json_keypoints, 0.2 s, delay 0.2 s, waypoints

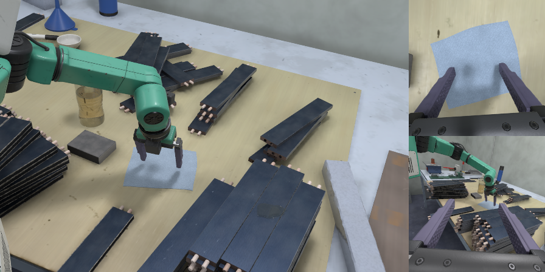R 411 -102 292, -16 98 -7, 99 17 4, 80. L 464 461 36, 21 29 -93, 81 -58 0, 80. Camera 183 -310 755, 36 70 -61, 91 -40 8
{"right": {"points": [430.3, -220.6, 300.5, 361.6, -110.7, 289.9, 460.1, -94.2, 294.2]}, "left": {"points": [439.5, 425.9, 148.1, 504.9, 431.7, 35.9, 423.7, 490.1, 36.1]}}

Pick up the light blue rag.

{"right": {"points": [430.3, -220.9, 300.1, 361.5, -111.1, 289.5, 460.0, -94.5, 294.0]}, "left": {"points": [439.2, 426.7, 143.7, 504.9, 432.5, 31.7, 424.0, 491.2, 31.9]}}
